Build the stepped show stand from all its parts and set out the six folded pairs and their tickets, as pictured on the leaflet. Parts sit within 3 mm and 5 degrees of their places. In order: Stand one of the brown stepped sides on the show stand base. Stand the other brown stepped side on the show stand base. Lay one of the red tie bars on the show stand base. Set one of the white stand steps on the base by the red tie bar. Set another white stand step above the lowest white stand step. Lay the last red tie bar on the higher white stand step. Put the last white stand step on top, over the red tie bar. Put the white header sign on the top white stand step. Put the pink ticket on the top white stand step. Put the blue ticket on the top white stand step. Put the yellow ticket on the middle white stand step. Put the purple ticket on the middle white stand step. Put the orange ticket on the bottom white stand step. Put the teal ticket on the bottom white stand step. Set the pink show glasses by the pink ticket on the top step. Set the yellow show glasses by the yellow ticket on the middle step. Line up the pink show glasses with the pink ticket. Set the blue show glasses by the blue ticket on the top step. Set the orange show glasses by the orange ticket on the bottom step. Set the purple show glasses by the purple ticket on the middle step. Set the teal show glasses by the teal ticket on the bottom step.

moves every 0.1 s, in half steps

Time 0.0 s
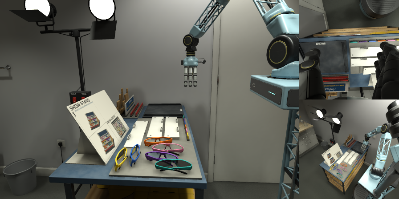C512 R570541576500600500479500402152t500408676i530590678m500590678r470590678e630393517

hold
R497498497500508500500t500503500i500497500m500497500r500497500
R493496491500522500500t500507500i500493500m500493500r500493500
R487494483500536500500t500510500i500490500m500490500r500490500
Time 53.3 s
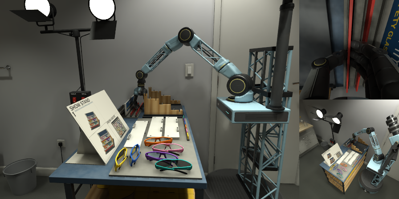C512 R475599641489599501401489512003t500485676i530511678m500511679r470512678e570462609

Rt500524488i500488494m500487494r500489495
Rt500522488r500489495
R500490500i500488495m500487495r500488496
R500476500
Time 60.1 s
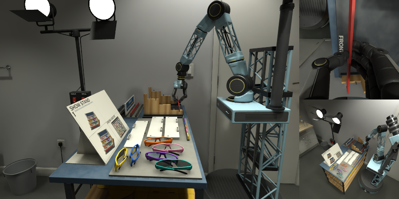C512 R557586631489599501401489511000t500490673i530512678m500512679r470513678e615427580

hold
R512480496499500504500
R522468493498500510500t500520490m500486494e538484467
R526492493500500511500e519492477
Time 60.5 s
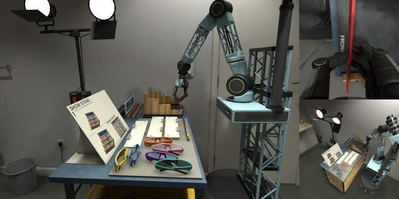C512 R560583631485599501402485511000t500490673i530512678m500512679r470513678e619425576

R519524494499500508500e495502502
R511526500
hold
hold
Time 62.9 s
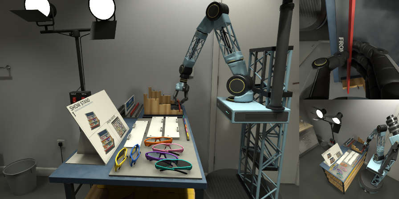C512 R558592631481598500402481511000t500490673i530512678m500513679r470513678e613428582

R493506502
R491504501
R491506501
R497506501
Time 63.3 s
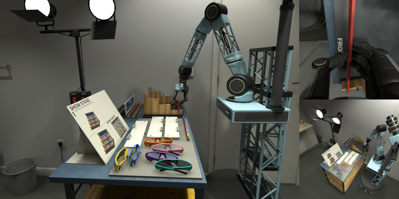C512 R557593631482598500402482511000t500490673i530512678m500512679r470513678e612428583

R502510501
R502512501
R502510501
R501508498e491504501
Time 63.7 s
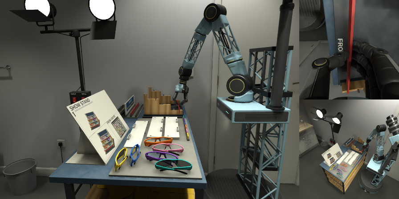C512 R558595631481598501402481511000t500490673i530512678m500512679r470513678e611429584

R501506498
hold
hold
Rt500511496i500493498m500493498r500494498
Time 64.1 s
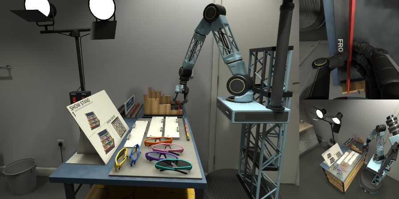C512 R558596631481598501402481511000t500490673i530512678m500513679r470513678e610429584

Rt500501500i500499500m500499500r500499500
Rt500499500i500501500m500501500r500501500
hold
Rt500499499i500500499m500500499r500500499
Ri500501499m500501499r500501499
Rt500498500i500502500m500502500r500502500
Rt500498500i500502500m500502500r500502500
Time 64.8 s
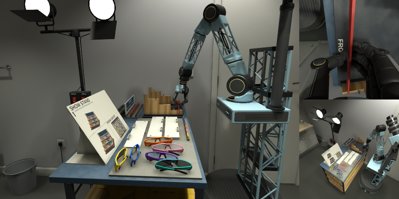C512 R558596631481598501402481511005t500487673i530515678m500515679r470516678e610429584

R500488500
R500468500t500498501i500501500m500502500
R498448493t500494501i500503499m500504499r500502500
R495434483t500490502i500506499m500506499r500506500
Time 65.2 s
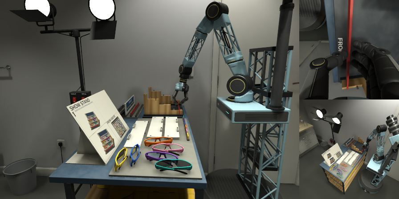C512 R558589630481598501402481511010t500484674i530517678m500518679r470517678e614427579

R489432460499500497500t500487502i500509500m500509499r500509500
R482438432498500493500t500487501i500511500m500510500r500511500
R475454406500500489500t500487501i500512500m500511500r500511500
R471474393500500489500t500487500i500512500m500511500r500511500
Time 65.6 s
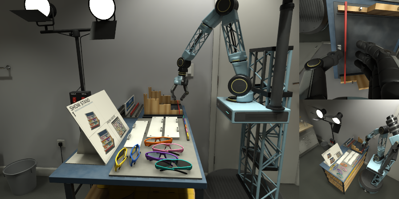C512 R554576616485599501402485511035t500470676i530529678m500529678r470529678e624422566

R469490386498500489500t500487500i500512500m500511500r500512500
R469498386498500487500t500487500i500511500m500512500r500512500
R469500386498500487500t500488500i500511500m500512500r500512500
R470502385496498488500t500488500i500511500m500512500r500511500
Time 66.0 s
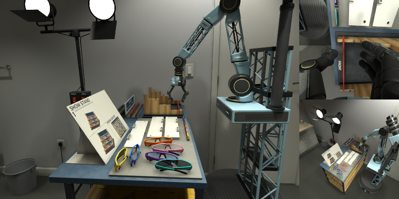C512 R548575591495600501401495512064t500456676i530543678m500543678r470543678e624422560

R470504385496498488500t500489500i500511500m500510500r500510500
R469506386498500489500m500507500r500507500
R467508386498500489500i500504500
R469512386496500488500
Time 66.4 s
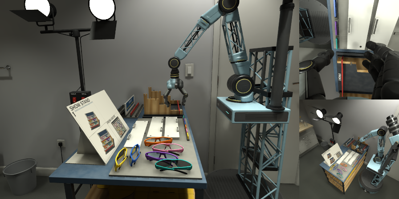C512 R541576566504600500401504511083t500446676i530553678m500553678r470552678e617423556

R470518391495500490500
R472526396497500490500
R475536406499500491500
R478546420498500493500
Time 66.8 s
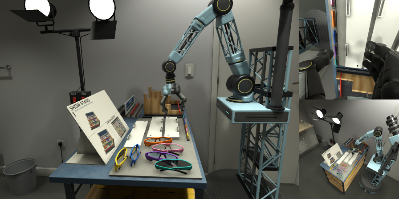C512 R535582543512599500401512511084t500445676i530553678m500553678r470553678e604427551

R483550441497500497500
R490546462496500499500
R496534482
R498516495
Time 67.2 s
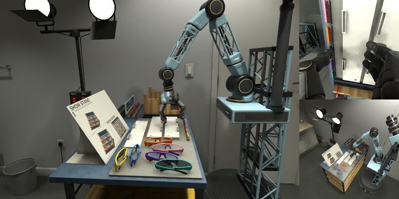C512 R533591534515599499402515511085t500445676i530553678m500553678r470553678e592432547

R500502500
hold
hold
R499514502
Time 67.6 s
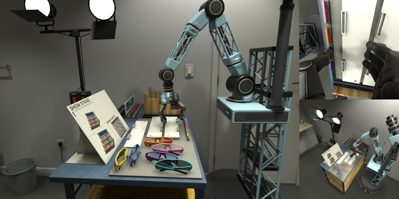C512 R533592533514599498402514511085t500445676i530553678m500553678r470553678e592432548

R501528503500502500500
R501528503
R500518500
R504508499
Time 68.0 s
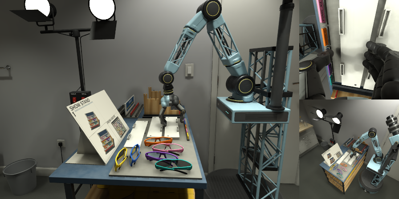C512 R533596534514599498402514512084t500445676i530553678m500553678r470553678e588434547

R511506498
R516506497
R516504497
R509502499500500500500
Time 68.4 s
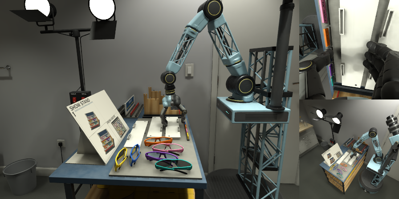C512 R535597533513599498401513512086t500445676i530554678m500554678r470554678e590433547

R502500501500500506500m500499500
R494506500502500513500i500499500r500499500
R487514502502500518500
R491524501503500516500
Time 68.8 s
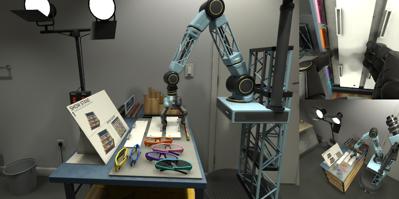C512 R534598533504600499401504512085t500445676i530553678m500553678r470553678e592432546

R497528501502500511500
R500518500
R500506500
hold
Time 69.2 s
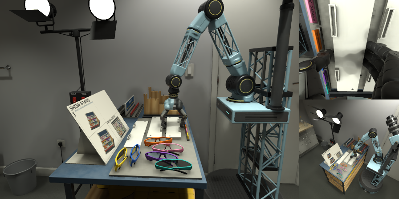C512 R533602534499600500401499512085t500445676i530553678m500553678r470553678e590433545

Rt500502500i500498500m500498500r500498500
Rt500505500i500495500m500495500r500495500
Rt500509500i500491500m500491500r500491500
Rt500511500i500489500m500489500r500489500
Rt500506500i500498500m500498500r500498500
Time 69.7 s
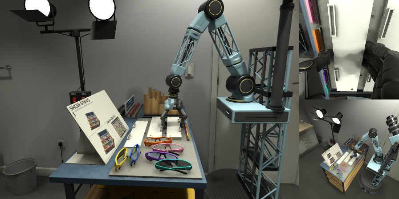C512 R533602534499600500401499512078t500446676i530548678m500548678r470548678e590433545

R500500500t500518498i500494499m500494499r500494499
Rt500530495i500489499m500489499r500489499
Rt500532494i500486498m500486498r500486498
R500498500t500532493i500483498m500483498r500483498
R500482500
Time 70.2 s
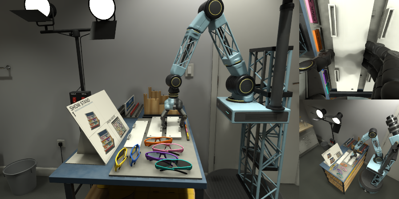C512 R533602534499600500401499512077t500449676i530549678m500549678r470549678e590433545

R500466500
R500458500
R500462500
R500476500
